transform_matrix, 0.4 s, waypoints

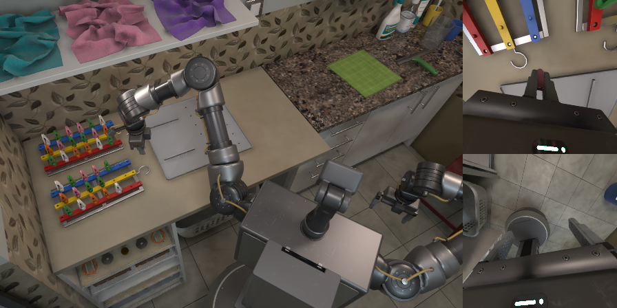R 387 -244 882, 0 0 -100, 0 -100 0, 110. L 144 673 929, 0 0 -100, 85 53 0, 11. Base. Camera -390 67 1977, 53 23 -81, 47 -88 6
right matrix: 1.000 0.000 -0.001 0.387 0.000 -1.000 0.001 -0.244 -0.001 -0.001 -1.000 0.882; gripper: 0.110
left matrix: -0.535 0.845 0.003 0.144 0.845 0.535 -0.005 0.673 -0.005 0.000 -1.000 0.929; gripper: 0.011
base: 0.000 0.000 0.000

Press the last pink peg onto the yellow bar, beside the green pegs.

right matrix: 1.000 0.000 0.000 0.387 0.000 -1.000 0.000 -0.244 0.000 0.000 -1.000 0.882
left matrix: -0.765 0.644 -0.005 0.059 0.644 0.765 -0.001 0.691 0.003 -0.004 -1.000 0.933; gripper: 0.000
base: 0.000 0.000 0.001
